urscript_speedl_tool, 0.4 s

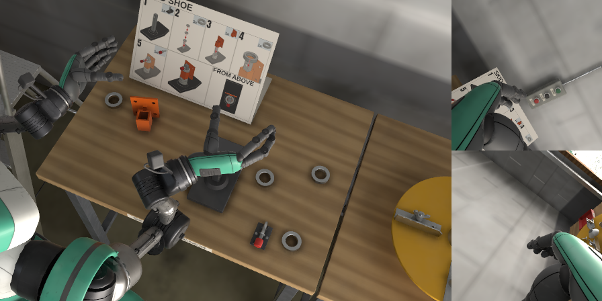R 76 850 518, 43 -11 90, 90 -8 -44, 96, tips 15 -12 123, 21 106 124, 4 106 125, -13 107 122, -28 104 102. L -206 924 719, 96 -11 27, 26 -12 -96, 96, tips 15 12 123, 21 -106 124, 4 -106 125, -13 -107 122, -28 -104 102. Base. Camera 1344, 4 88 47, 100 -5 0

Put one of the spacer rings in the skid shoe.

speedl(in_tool([-0.001, -0.001, 0.001, 0.00, 0.00, 0.00]), a=5) # right
rq_move(0) # right
set_thumb([0.000, 0.000, 0.000]) # right
set_index([0.000, 0.000, 0.000]) # right
set_middle([0.000, 0.000, 0.000]) # right
set_ring([0.000, 0.000, 0.000]) # right
set_little([0.000, 0.000, 0.000]) # right
speedl(in_tool([-0.001, -0.001, 0.000, 0.00, 0.00, 0.00]), a=5) # left
rq_move(0) # left
set_thumb([0.000, 0.000, 0.000]) # left
set_index([0.000, 0.000, 0.000]) # left
set_middle([0.000, 0.000, 0.000]) # left
set_ring([0.000, 0.000, 0.000]) # left
set_little([0.000, 0.000, 0.000]) # left
set_base([-0.004, -0.017, -0.060])
